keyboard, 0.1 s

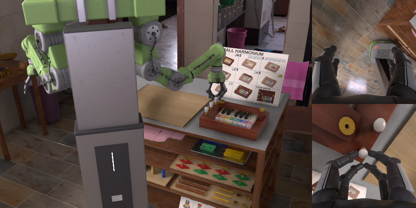R 298 839 1722, -1 100 -4, -100 0 2, 20, tips 18 -19 146, 18 17 145, -18 6 147, -18 -8 147. L -649 753 1704, 0 100 0, 99 0 16, 126, tips 18 74 147, 18 -74 147, -18 -74 147, -18 74 147. Base. Camera 1715, -2 45 89, 100 4 0

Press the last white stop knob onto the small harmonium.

R> r2 z12 thumb 0 -7 1 index 0 8 1 middle 0 10 0 ring 0 -10 0
